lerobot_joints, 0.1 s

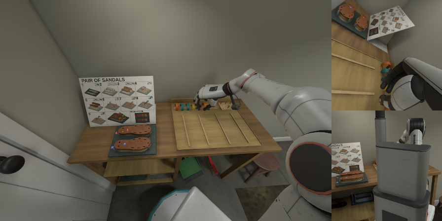R joints -26 17 93 25 71 -124, 532 385 887, 18 11 -98, -30 95 5, 14, tips 21 48 177, 34 83 178, 9 84 178, -14 57 94, -30 55 85. Torso joints 321. Base. Head 43 46. Camera 0 212 1389, 51 47 -72, 68 -73 0
{"j1.pos": -25.8, "j2.pos": 16.6, "j3.pos": 92.8, "j4.pos": 24.7, "j5.pos": 71.4, "j6.pos": -124.2, "grip.pos": 10, "thumb_x.pos": 21.1, "thumb_y.pos": 48.4, "thumb_z.pos": 177.0, "index_x.pos": 33.9, "index_y.pos": 83.3, "index_z.pos": 177.7, "middle_x.pos": 9.0, "middle_y.pos": 83.6, "middle_z.pos": 177.8, "ring_x.pos": -13.8, "ring_y.pos": 57.2, "ring_z.pos": 93.9, "little_x.pos": -29.9, "little_y.pos": 55.5, "little_z.pos": 84.7, "t1.pos": 321.2, "forward.pos": 0.0, "left.pos": 0.0, "turn_left.pos": 0.0, "pan.pos": 43.0, "tilt.pos": 46.1}

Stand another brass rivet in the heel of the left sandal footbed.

{"j1.pos": -22.1, "j2.pos": 20.6, "j3.pos": 86.8, "j4.pos": 21.8, "j5.pos": 74.6, "j6.pos": -127.0, "grip.pos": 10, "thumb_x.pos": 20.8, "thumb_y.pos": 48.1, "thumb_z.pos": 177.0, "index_x.pos": 33.9, "index_y.pos": 83.3, "index_z.pos": 177.7, "middle_x.pos": 9.0, "middle_y.pos": 83.9, "middle_z.pos": 177.7, "ring_x.pos": -13.9, "ring_y.pos": 57.3, "ring_z.pos": 93.4, "little_x.pos": -29.5, "little_y.pos": 55.5, "little_z.pos": 84.6, "t1.pos": 321.2, "forward.pos": 0.0, "left.pos": 0.0, "turn_left.pos": 0.0, "pan.pos": 42.9, "tilt.pos": 46.1}
